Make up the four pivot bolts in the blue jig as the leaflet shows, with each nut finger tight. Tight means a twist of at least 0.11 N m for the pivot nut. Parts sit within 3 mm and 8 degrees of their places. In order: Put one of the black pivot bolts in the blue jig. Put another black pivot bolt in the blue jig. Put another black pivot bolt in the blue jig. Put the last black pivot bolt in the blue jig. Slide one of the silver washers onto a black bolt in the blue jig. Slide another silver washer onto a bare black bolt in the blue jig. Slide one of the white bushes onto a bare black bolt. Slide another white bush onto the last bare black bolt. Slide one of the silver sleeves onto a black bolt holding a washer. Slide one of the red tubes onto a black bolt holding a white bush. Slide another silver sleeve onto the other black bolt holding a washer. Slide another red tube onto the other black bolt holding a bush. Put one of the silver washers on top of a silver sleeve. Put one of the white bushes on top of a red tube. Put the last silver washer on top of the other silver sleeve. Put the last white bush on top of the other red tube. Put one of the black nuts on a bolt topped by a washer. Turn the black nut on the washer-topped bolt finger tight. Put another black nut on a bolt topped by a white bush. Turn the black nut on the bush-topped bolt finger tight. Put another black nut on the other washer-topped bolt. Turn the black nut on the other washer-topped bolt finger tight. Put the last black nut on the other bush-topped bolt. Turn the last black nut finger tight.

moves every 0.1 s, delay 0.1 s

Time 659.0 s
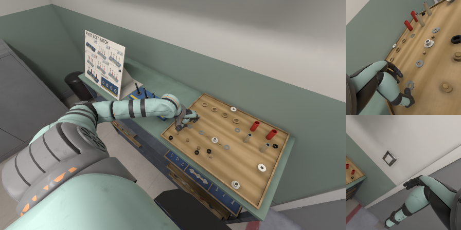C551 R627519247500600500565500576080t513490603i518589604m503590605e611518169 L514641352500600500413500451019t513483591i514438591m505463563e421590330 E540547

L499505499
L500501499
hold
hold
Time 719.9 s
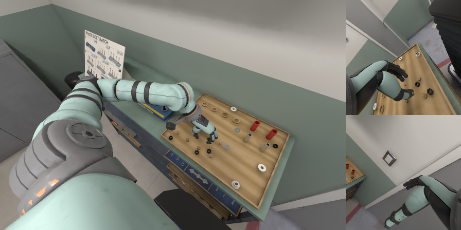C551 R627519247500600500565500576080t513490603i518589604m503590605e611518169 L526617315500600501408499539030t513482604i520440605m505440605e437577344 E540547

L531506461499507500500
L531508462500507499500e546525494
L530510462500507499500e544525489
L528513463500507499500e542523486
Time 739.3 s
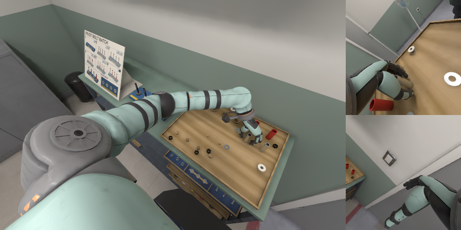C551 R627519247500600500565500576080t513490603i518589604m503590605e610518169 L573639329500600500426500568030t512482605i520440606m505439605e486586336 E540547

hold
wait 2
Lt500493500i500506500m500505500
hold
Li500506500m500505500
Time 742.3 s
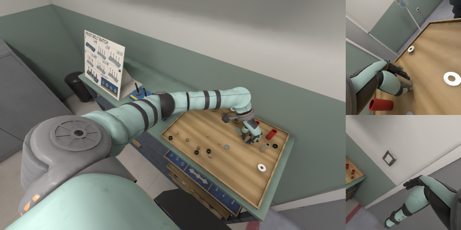C551 R627519247500600500565500576080t513490603i518589604m503590605e610518169 L573638329500600500426500568009t513472605i521450606m505450605e486586337 E540547

L491474504500497500500
L479473512500492500500
L466475521500487500500
L459479525500486500500
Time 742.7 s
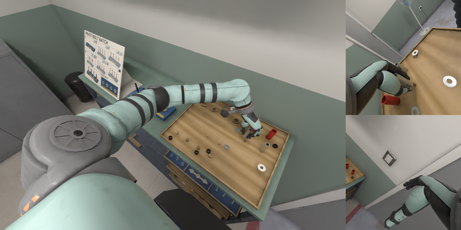C551 R627519247500600500565500576080t513490603i518589604m503590605e610518169 L566627333500600501420500560009t513472605i521450606m505450605e474581343 E540547

L457482526499486500500
L457484527499486500500
L457485527499486500500
L457487526500486501500e456482503
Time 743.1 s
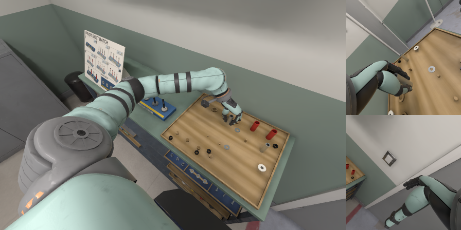C551 R627519247500600500565500576080t513490603i518589604m503590605e611518169 L548620345501600500409501542009t513472605i521450606m505450605e453576347 E540547

L457488526500485501500
L456488527499485500500
L456488527499486500500
L457489526500486501500
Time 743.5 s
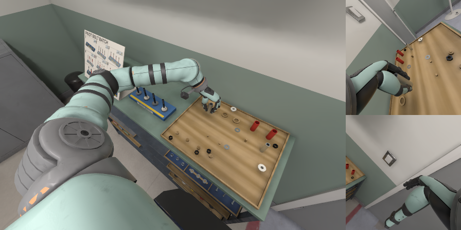C551 R627518247500600500565500576080t513490603i518589604m503590605e611518169 L529615357501600500402501520009t513472605i521450606m505450605e434567346 E540547

L457489526500486501500
L457490526500486500500
L458491526500486500500
L458491526500486500500
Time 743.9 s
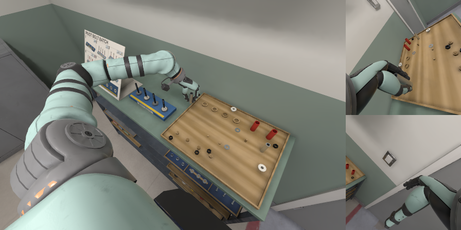C551 R627518247500600500565500576080t513490603i518589604m503590605e611518169 L510611370501600500400501498009t513472605i521450606m505450605e419557341 E540547

L457491527500486501500
L456492527500486501500
L457492526500486500500
L457493526500486500500
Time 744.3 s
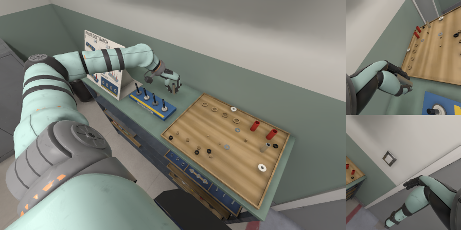C551 R627518247500600500565500576080t513490603i518589604m503590605e611518169 L491607382500600500403500476009t513472605i521450606m505450605e410547335 E540547

L457494526501486501500
L457495526501485501500
L457495526500485500500
L457497526500486500500
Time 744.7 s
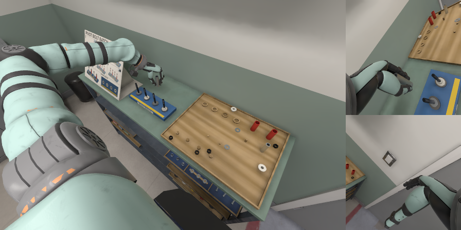C551 R627518247500600500565500576080t513490603i518589604m503590605e611518169 L472605395500600500411500455009t513472605i521450606m505450605e407541331 E540547

L456499526501486501500
L456501526501486501500
L458504525500486501500
L466510520500488501500
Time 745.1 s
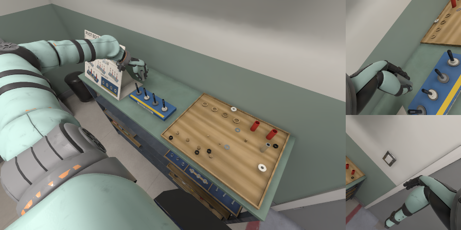C551 R627518247500600500565500576080t513490603i518589604m503590605e611518169 L453606407500600500423500437009t513472605i521450606m505450605e406542330 E540547

L475513514501490501500
L487512507501493501500
L496510502500497500500
L499504499500499500500e502501502
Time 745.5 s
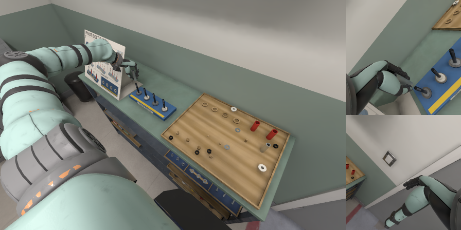C551 R627518247500600500565500576080t513490603i518589604m503590605e611518169 L444612413500600500432500427009t513472605i521450606m505450605e406547331 E540547

L500500498
hold
hold
hold
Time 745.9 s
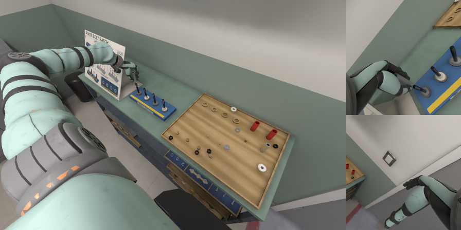C551 R627519247500600500565500576080t513490603i518589604m503590605e611518169 L444613413500600500432500427009t513472605i521450606m505450605e406546331 E540547

hold
L501498498
hold
L501498498
hold
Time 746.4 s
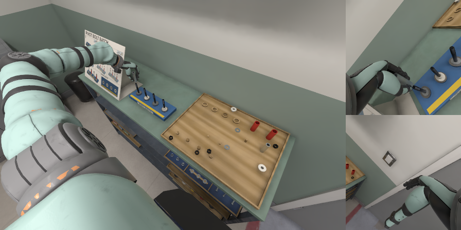C551 R627519247500600500565500576080t513490603i518589604m503590605e611518169 L444613413500600500432500427009t513472605i521450606m505450605e406546331 E540547

hold
hold
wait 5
L498501498
L497505497
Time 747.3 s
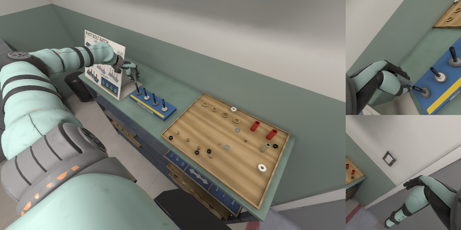C551 R627519247500600500565500576080t513490603i518589604m503590605e611518169 L444614413500600500432500427009t513472605i521450606m505450605e406546331 E540547

L498505498
L500503498
L500502498
L500502499
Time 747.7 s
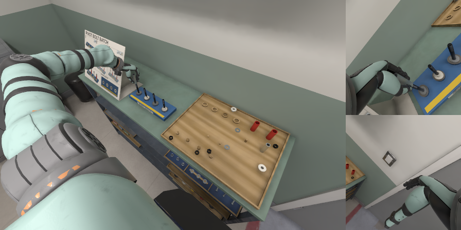C551 R627519247500600500565500576080t513490603i518589604m503590605e611518169 L443616412500600500432500427009t513472605i521450606m505450605e406548331 E540547

L500502499
L500501499
L500500499
hold
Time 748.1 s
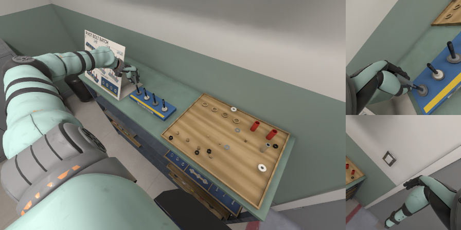C551 R627519247500600500565500576080t513490603i518589604m503590605e611518169 L443618412500600500432500427009t513472605i521450606m505450605e406549331 E540547

hold
hold
L500503498
L500510498
L499516499
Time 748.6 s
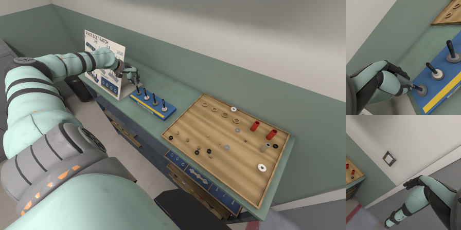C551 R627519247500600500565500576080t513490603i518589604m503590605e611518169 L443620412500600500432500427009t513472605i521450606m505450605e406551332 E540547

L499520499
L500521499
L500520499
L500514499
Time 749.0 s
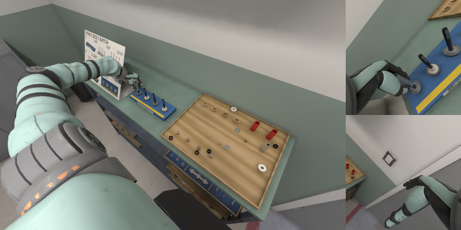C551 R627519247500600500565500576080t513490603i518589604m503590605e611518169 L443630412500600500432500427009t513472605i521450606m505450605e408558332 E540547

L500507498
L500502498
hold
hold
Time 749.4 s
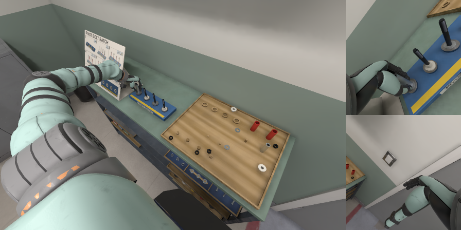C551 R627519247500600500565500576080t513490603i518589604m503590605e611518169 L443633412500600500432500427009t513472605i521450606m505450605e408560332 E540547

L500498499t500496499i499503499
Lt500499500i500501500m500501500
Lt500501500i500499500m500499500
Lt500501500i500499500m500498500
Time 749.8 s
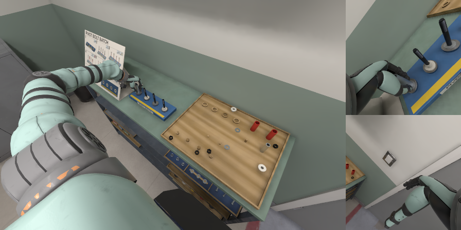C551 R627519247500600500565500576080t513490603i518589604m503590605e611518169 L443633412500600500432500427011t513473605i521449606m505450606e408560332 E540547

Lt500502500i500498500m500498500
Lt500502500i500497500m500497500
Lt500505500i500493500m500495500
Lt500507499i499492499m500493499
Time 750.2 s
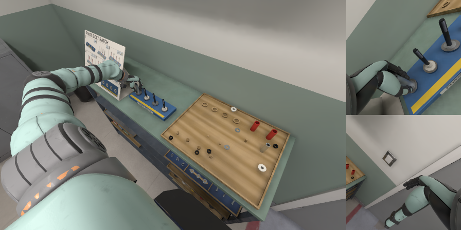C551 R627519247500600500565500576080t513490603i518589604m503590605e611518169 L443633412500600500432500427017t513475605i521445606m506446606e408560332 E540547

Li499495499m500494500
Lm500497500
Lt500501500
hold
hold
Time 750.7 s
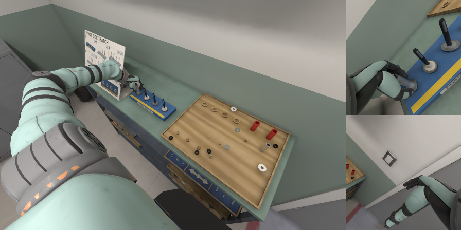C551 R627519247500600500565500576080t513490603i518589604m503590605e611518169 L443633412500600500432500427027t513481604i520441605m506441605e408560332 E540547

hold
L500492499t500503500i500497500m500496500
L500484499
L500473499t500503500
L502465497
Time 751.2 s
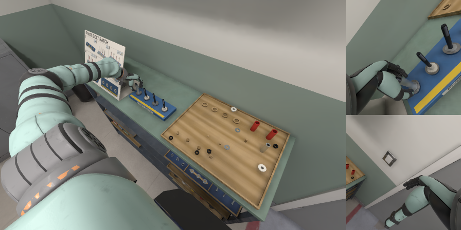C551 R627519247500600500565500576080t513490603i518589604m503590605e611518169 L443626412500600500432500427033t513483604i520438605m506437605e407555332 E540547

L513469492500502500500
L526477486500504500500
L537486482500505500500
L543493479500506500500
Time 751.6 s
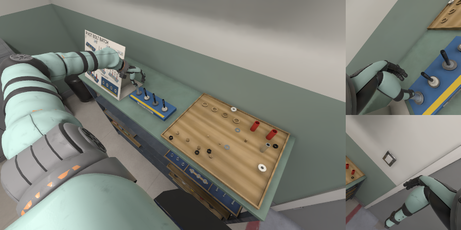C551 R627519247500600500565500576080t513490603i518589604m503590605e611518169 L454617407499600500429500430034t513484604i520438605m506437605e406546331 E540547

L545496478500507499500
L545497478500507499500
L544497478500507499500
L544498478499507500500e510505510
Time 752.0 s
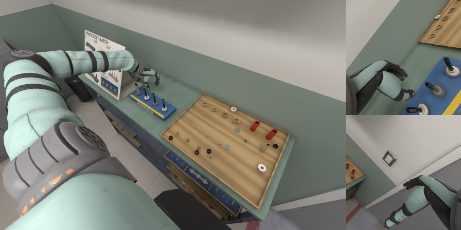C551 R627519247500600500565500576080t513490603i518589604m503590605e611518169 L474616398500600501422500438034t513484604i520438605m506437605e409546333 E540547

L545498478499506500500e512509510
L545498478500506499500
L545498478500507499500
L544498478500507500500
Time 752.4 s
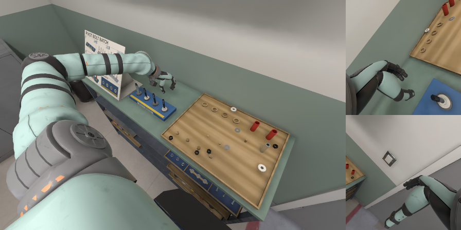C551 R627519247500600500565500576080t513490603i518589604m503590605e611518169 L494616388500600500416500446034t513484604i520438605m506437605e415552338 E540547

L544498478500506500500
L544499478500506499500
L545499478500507499500
L544498478500507500500
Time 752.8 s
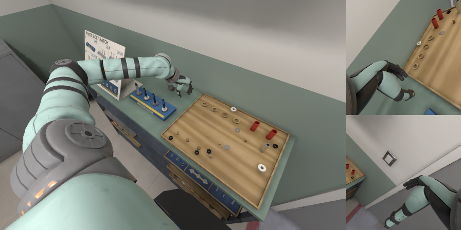C551 R627519247500600500565500576080t513490603i518589604m503590605e611518169 L514616378500600500411500455034t513484604i520438605m506437605e425560344 E540547

L544498478500506500500
L544498478500506499500
L544498478500507499500
L544498478500507500500
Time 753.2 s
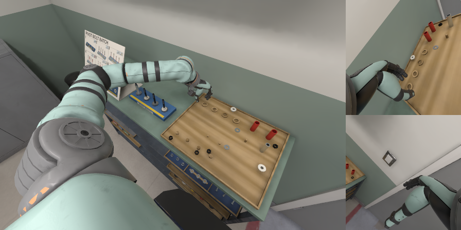C551 R627519247500600500565500576080t513490603i518589604m503590605e611518169 L534616369500600500407500464034t513484604i520438605m506437605e440567348 E540547

L544498479500506500500
L544498478500506499500
L543499478501507499500
L543499478501507499500
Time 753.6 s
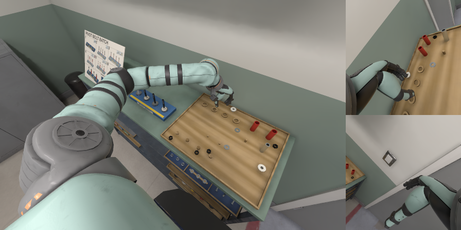C551 R627519247500600500565500576080t513490603i518589604m503590605e611518169 L554616359499600500404500474034t513484604i520438605m506437605e458571349 E540547

L544498479500506499500
L544498479500506499500
L543500478500506500500
L541503479500506500500
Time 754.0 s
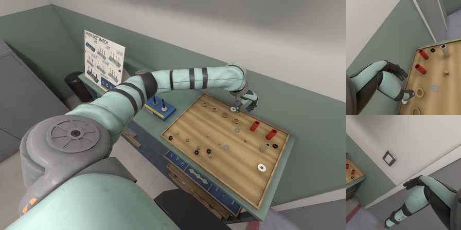C551 R627519247500600500565500576080t513490603i518589604m503590605e610518169 L574616349499600500401499483034t513484604i520438605m506437605e478573346 E540547

L533509483501506499500
L524515488501505499500
L512515494
L503511498500501499500
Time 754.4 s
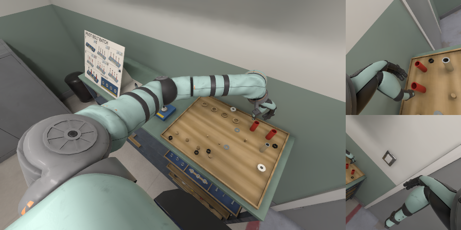C551 R627519247500600500565500576080t513490603i518589604m503590605e610518169 L586622344499600500400499490034t513484604i520438605m506437605e489576340 E540547

L499505500
hold
L498499500
hold
hold
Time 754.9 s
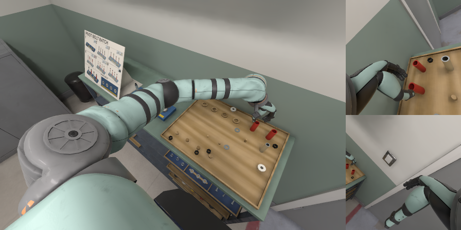C551 R627519247500600500565500576080t513490603i518589604m503590605e610518169 L586624344500600500400500491034t513484604i520438605m506437605e490577339 E540547

hold
hold
L497499501
hold
hold
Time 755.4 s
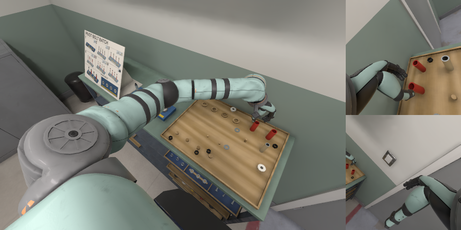C551 R627519247500600500565500576080t513490603i518589604m503590605e610518169 L586624344500600500400500491034t513484604i520438605m506437605e489577340 E540547

hold
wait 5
L499502500
L499507500
L498512500
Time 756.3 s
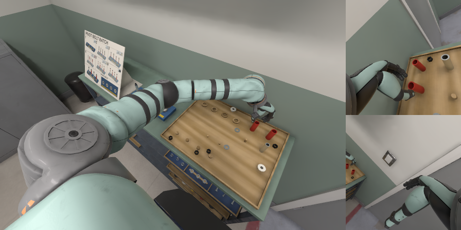C551 R627519247500600500565500576080t513490603i518589604m503590605e610518169 L586626344500600500400500491034t513484604i520438605m506437605e489578339 E540547

L498516500
L499519500500500499500
L499520500
L499516499
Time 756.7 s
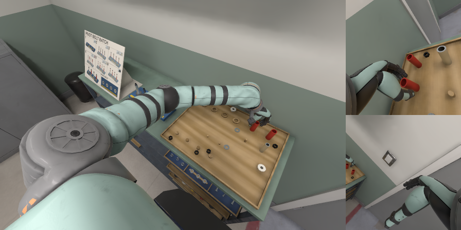C551 R627519247500600500565500576080t513490603i518589604m503590605e610518169 L586635344500600500400500491034t513484604i520438605m506437605e490582337 E540547

L498511499
L498507500
L499503500
hold
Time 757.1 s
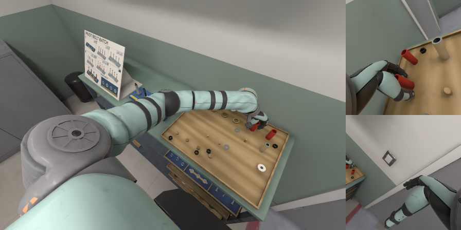C551 R627519247500600500565500576080t513490603i518589604m503590605e610518169 L586639344500600500400500491034t513484604i520438605m506437605e490584335 E540547

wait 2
Lt500494500i500505500m500505500
hold
Li500506500m500505500
Lt500495500i500506500m500505500
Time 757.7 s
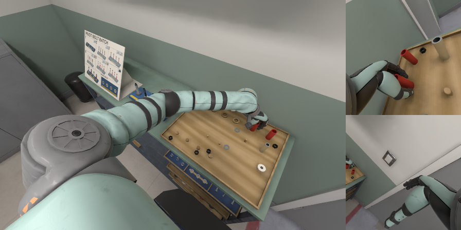C551 R627519247500600500565500576080t513490603i518589604m503590605e610518169 L586639344500600500400500491024t513479604i520442605m506442605e490584335 E540547

Lt500496500i500506500m500505500
Lt500496500i500506500m500505500
Lt500501500m500505500
Li500501500m500505500
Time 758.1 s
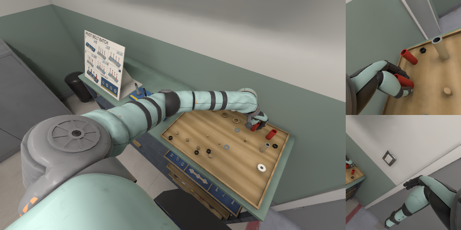C551 R627519247500600500565500576080t513490603i518589604m503590605e610518169 L586639344500600500400500491017t513477605i521447606m506447606e490584335 E540547

Lt500496499i499503499m500501499
Lt501490498i499504499m500501499
Lt501492499i499503499m500500499
hold
Lt500495499
